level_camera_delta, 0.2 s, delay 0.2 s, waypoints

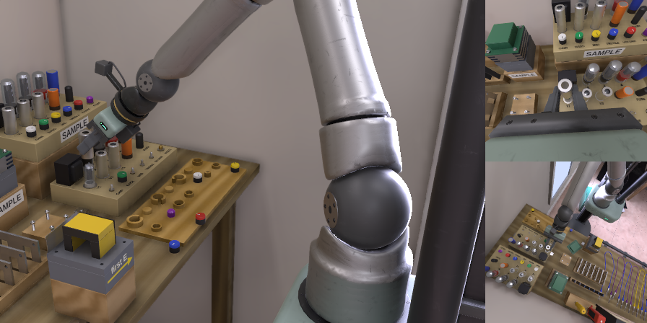R -288 524 1115, -66 70 26, 36 0 93, 22. Camera 660, 1 44 90, 100 -3 0

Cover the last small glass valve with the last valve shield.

R500515499501500499478
